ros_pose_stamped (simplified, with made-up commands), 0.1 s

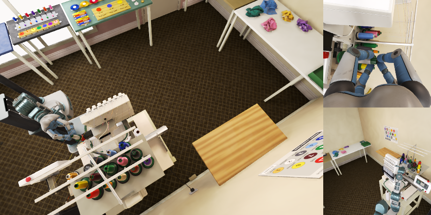R 312 -551 491, 47 -83 -30, -53 -53 66, 18, tips 0 -24 156, 13 0 152, 0 13 152, -24 0 157. Base. Camera 653 -949 1338, 19 33 -93, 87 -49 1
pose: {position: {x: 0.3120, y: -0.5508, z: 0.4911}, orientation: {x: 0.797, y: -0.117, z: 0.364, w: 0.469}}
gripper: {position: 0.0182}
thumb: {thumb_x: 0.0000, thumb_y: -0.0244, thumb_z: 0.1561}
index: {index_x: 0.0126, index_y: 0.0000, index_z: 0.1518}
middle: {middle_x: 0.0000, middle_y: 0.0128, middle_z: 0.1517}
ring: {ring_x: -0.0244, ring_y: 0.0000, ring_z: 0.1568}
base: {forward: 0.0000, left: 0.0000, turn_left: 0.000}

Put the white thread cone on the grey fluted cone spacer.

pose: {position: {x: 0.2951, y: -0.6170, z: 0.4910}, orientation: {x: 0.774, y: -0.160, z: 0.346, w: 0.505}}
gripper: {position: 0.0036}
thumb: {thumb_x: 0.0010, thumb_y: -0.0171, thumb_z: 0.1532}
index: {index_x: 0.0113, index_y: 0.0000, index_z: 0.1509}
middle: {middle_x: 0.0000, middle_y: 0.0122, middle_z: 0.1515}
ring: {ring_x: -0.0131, ring_y: -0.0050, ring_z: 0.1519}
